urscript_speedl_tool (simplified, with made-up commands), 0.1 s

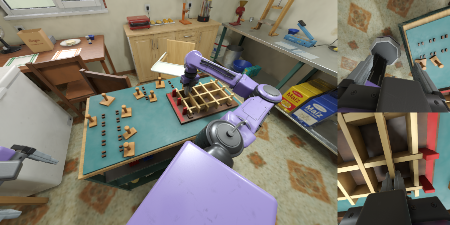R 118 479 541, 0 100 0, -94 0 -35, 9. L -321 310 32, 0 100 0, 16 0 99, 94. Base. Head -52 52. Camera 561, 0 78 62, 100 0 0

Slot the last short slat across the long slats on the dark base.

right: speedl(in_tool([0.001, -0.004, 0.031, 0.00, 0.00, 0.00]), a=5)
right: rq_move(255)
left: speedl(in_tool([0.000, 0.000, 0.000, 0.00, 0.00, 0.00]), a=5)
left: rq_move(0)
set_base([0.000, 0.000, 0.00])
set_head([0.00, 0.00])
